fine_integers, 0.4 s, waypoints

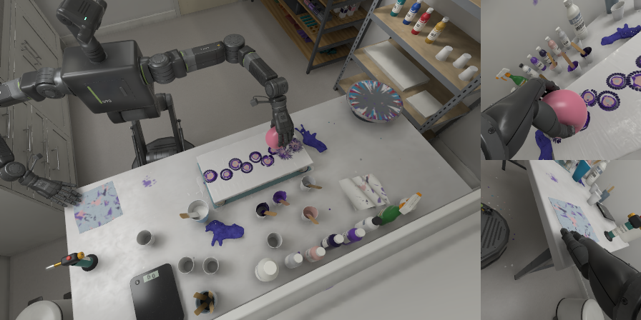R 337 -366 -13, 3 2 -100, 51 86 3, 29, tips 56 104 74, 26 143 97, 4 153 102, -17 145 98, -40 123 85. L 346 664 199, 0 -1 -100, -99 -16 0, 73, tips 16 -1 124, 21 -88 126, 4 -90 125, -12 -86 122, -28 -85 109. Base. Camera 890 395 1097, -46 9 -89, 19 98 0
33735,-36554,-1329,8239,30047,423,2895,5556,10412,7395,2635,14308,9727,395,15306,10216,-1736,14502,9762,-3965,12293,8519,34642,66368,19906,23886,-20298,93,7276,1563,-107,12428,2071,-8815,12558,388,-8950,12544,-1224,-8564,12186,-2755,-8488,10910,0,0,0

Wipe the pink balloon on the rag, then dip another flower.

33333,-36762,-1740,8226,30228,-19,1431,5552,10412,7398,2626,14312,9723,568,14182,11329,-1743,14487,9779,-3963,12301,8510,34741,66343,19973,23906,-20351,20,5786,1554,-674,12524,2072,-8496,12612,393,-8751,12537,-1291,-8389,12174,-2754,-8492,10908,1,-3,0
